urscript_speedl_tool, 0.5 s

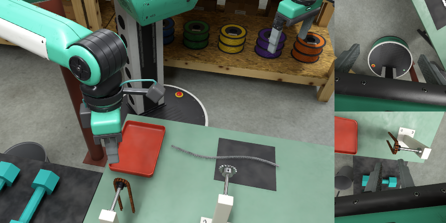R -110 494 347, 0 99 -16, 16 -15 -98, 29. L 329 478 698, 0 100 0, -84 0 -54, 110. Camera 1548, 0 74 67, 100 0 0

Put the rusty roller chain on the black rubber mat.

speedl(in_tool([0.027, 0.029, 0.023, -0.03, -0.05, 0.61]), a=5) # right
rq_move(200) # right
speedl(in_tool([0.000, 0.000, 0.000, 0.00, 0.00, 0.00]), a=5) # left
rq_move(0) # left
